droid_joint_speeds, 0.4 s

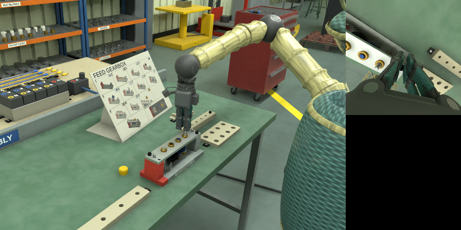R joints 121 24 74 112 -64 -78 64, 594 60 932, -1 0 -100, 30 -95 0, 10. Torso joints 453. Base. Camera -40 1022 1527, 52 -73 -44, -80 -60 4

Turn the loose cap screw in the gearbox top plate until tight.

[0.05, 0.00, -0.07, 0.01, 0.01, 0.06, 0.45, 1.00, 0.005, 0.000, 0.000, 0.000]
